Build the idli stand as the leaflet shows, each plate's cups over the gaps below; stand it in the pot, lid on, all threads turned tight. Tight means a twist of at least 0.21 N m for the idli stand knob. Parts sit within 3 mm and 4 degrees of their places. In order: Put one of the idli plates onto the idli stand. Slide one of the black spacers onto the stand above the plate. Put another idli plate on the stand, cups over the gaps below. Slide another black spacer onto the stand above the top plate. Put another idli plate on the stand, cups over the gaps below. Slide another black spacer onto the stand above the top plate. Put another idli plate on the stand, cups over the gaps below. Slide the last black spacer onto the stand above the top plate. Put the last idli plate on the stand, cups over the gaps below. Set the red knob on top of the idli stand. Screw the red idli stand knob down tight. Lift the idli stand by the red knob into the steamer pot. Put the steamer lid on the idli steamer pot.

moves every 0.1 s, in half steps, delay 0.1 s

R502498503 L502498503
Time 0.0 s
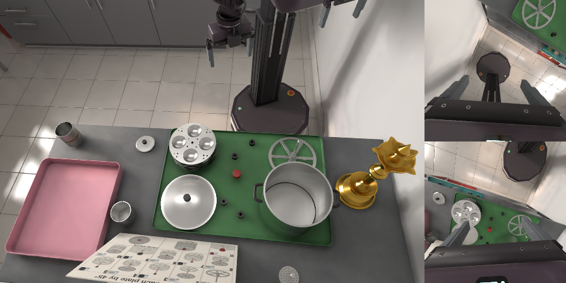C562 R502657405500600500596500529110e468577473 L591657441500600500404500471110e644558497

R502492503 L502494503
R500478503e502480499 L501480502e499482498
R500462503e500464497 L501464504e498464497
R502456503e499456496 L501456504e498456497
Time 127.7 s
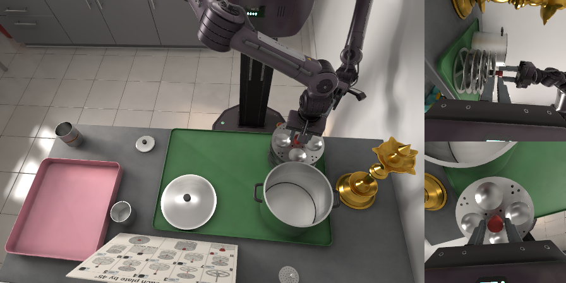C562 R558713362500600500402500522040e496609385 L587717388446500416500400500008e630652497

R497498502500392500500e503502500
R498498504500392500500e503502500
R498498501500392500500e503502500
R498498501500392500500e504498502
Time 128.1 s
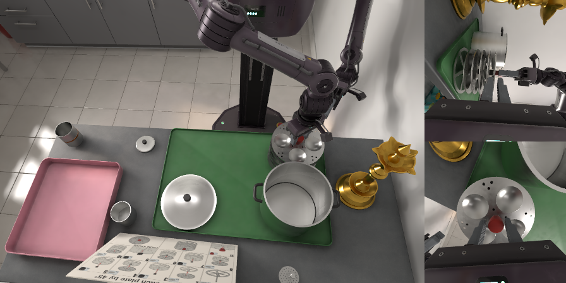C562 R558713362500600500418500443040e496609385 L587717388446500416500400500008e630652497

R500498503499394498500e500500500
R498498504499394498500e496504498
R497498502500392500500e503502500
R496500501500392500500e507498502
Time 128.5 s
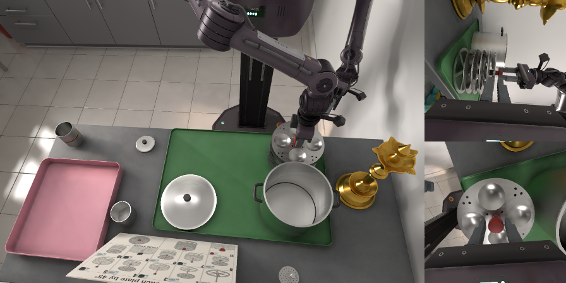C562 R559712362500600500495500400040e495609385 L587717388446500416500400500008e630652497

R498498501500392500500e503502500
R500498503500392500500e503504500
R500498503500394500500
R497498502500418500500e509484505
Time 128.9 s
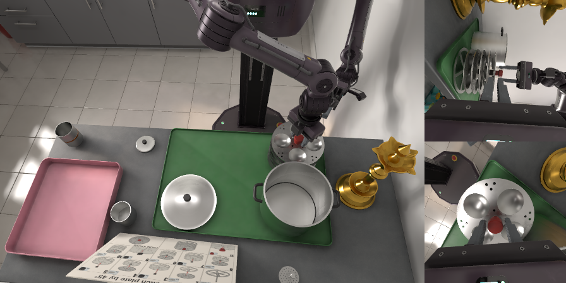C562 R559712362500600500563500422040e495609385 L587717388446500416500400500008e630652497

R497498502500460500500
hold
hold
R498498501500500500460
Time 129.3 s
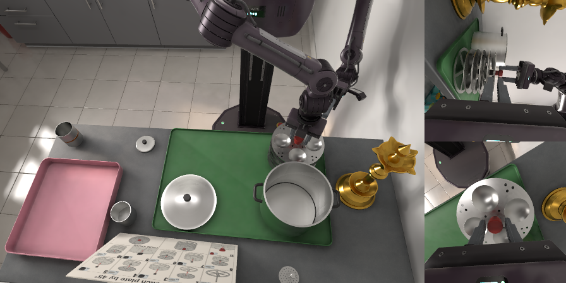C562 R558712362500600500587500451040e496607385 L587717388446500416500400500008e630652497

hold
R498498504
hold
hold
hold
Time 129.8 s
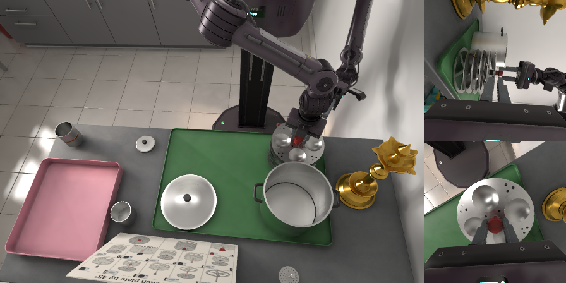C562 R558712362500600500587500451030e497606386 L587717388446500416500400500008e630652497

R498498501500526500500
R498500501500570500500
R498500501499598498500
R498502501499606498500
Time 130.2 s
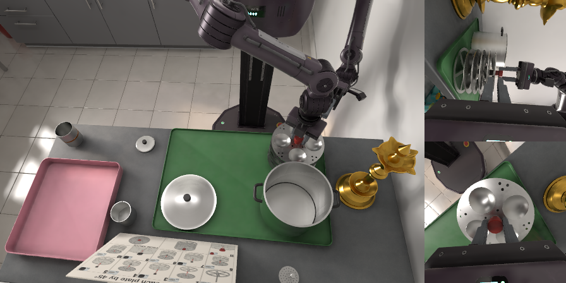C562 R558712362500600500565500424030e495611384 L587717388446500416500400500008e630652497

R498502501500606500500
R498502504500608500500
R498504504500608500500
R498504504500606500500e498520497
